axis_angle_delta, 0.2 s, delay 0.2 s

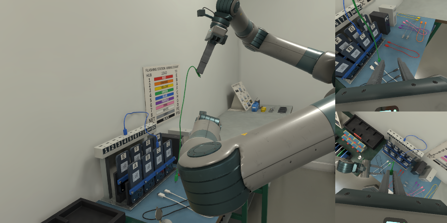R 589 5 515, 36 21 -91, 49 -87 0, 12. L 580 94 176, 41 -58 -71, -82 -58 0, 46. Base. Camera 221 917 566, 49 -85 -21, -87 -49 -5

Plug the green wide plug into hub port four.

right position: 0.0 0.0 0.0; gripper: 0.0
left position: 0.0 0.0 0.0
base: 0.0 0.0 0.0
